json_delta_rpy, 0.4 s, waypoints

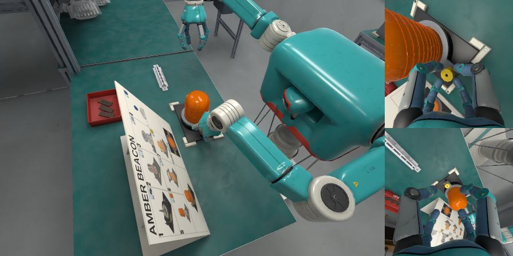R 415 -323 994, 2 23 -97, -8 97 23, 60, tips 0 -37 123, 36 0 123, 0 36 123, -36 0 123. L 472 -82 808, -4 -46 -89, -95 29 -11, 32, tips 0 21 121, 22 0 122, 0 -24 123, -20 0 121. Camera 733 271 1398, -30 -51 -81, -90 42 7

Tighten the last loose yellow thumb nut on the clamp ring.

{"right": {"position": {"x": 0.1, "y": 0.1, "z": -0.1}, "thumb": {"thumb_x": 0.0, "thumb_y": -0.1, "thumb_z": 0.0}, "index": {"index_x": -0.1, "index_y": 0.0, "index_z": -0.1}, "middle": {"middle_x": 0.0, "middle_y": 0.6, "middle_z": -0.1}, "ring": {"ring_x": 0.1, "ring_y": 0.0, "ring_z": -0.1}}, "left": {"position": {"x": 0.6, "y": 0.4, "z": -1.3}, "rotation": {"roll": 11.5, "pitch": 20.8, "yaw": 48.5}, "grip": 0.26, "thumb": {"thumb_x": 0.0, "thumb_y": 1.0, "thumb_z": 1.0}, "index": {"index_x": 0.6, "index_y": 0.0, "index_z": 0.5}, "middle": {"middle_x": 0.0, "middle_y": 0.5, "middle_z": -0.1}, "ring": {"ring_x": -1.0, "ring_y": 0.0, "ring_z": 0.5}}}
